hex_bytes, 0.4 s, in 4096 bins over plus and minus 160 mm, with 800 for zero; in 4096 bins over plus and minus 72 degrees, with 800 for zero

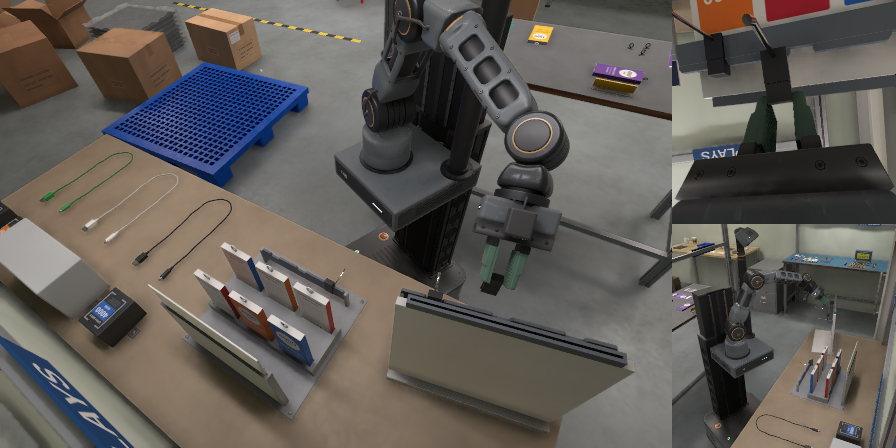R 193 453 271, -30 65 -70, 93 4 -37, 21. Base. Camera 786, -6 77 64, 100 7 0

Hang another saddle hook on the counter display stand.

7EC8E18517D183F7F5D79800800800
